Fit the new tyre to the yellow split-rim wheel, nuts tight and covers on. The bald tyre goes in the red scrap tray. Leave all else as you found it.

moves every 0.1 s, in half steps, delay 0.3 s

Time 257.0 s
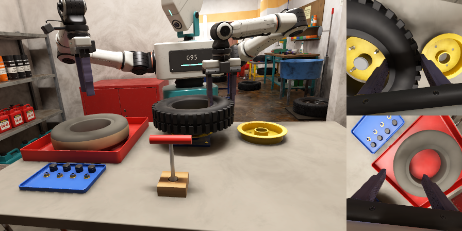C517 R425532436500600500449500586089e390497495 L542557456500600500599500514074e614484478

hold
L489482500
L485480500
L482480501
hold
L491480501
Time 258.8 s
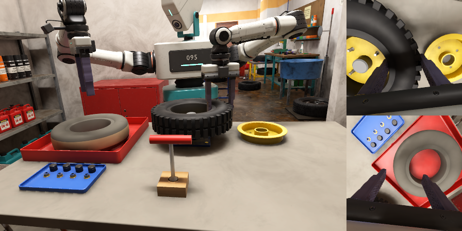C517 R425532436500600500449500586089e390497495 L541561456500600500599500514074e613486476

L491498501e492502499
Re502502501 L491498501e492502499
L493496501e498510499
Le498514499
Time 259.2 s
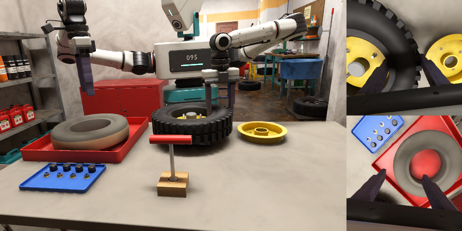C517 R426532436500600500449500586089e390496495 L541565456500600500599500514074e612487475

hold
hold
hold
L500484500499500519500
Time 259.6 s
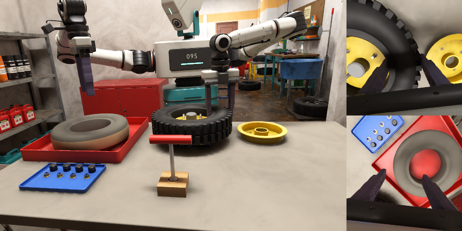C517 R426532437500600500449500586089e390497495 L540566456500600500599500514074e613487475

hold
hold
hold
L501484503
